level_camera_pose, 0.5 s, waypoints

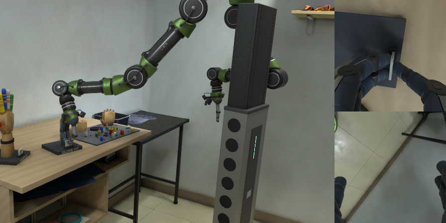R 298 419 1942, -4 87 49, -35 -48 81, 126, tips 0 -75 146, 12 74 147, -12 74 147. L -422 498 1473, -8 99 7, 76 11 -64, 0, tips 0 10 145, 12 -6 147, -12 -6 146. Base. Camera 552, 1 22 98, 100 -7 0
R574605735496587549465452581126t500500500i500500500m500500500 L394625618492599507576511436000t500500500i500500500m500500500 B500500500

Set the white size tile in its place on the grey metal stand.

R575605735 L394626618492599507576511436000t500494497i500507497m500506498
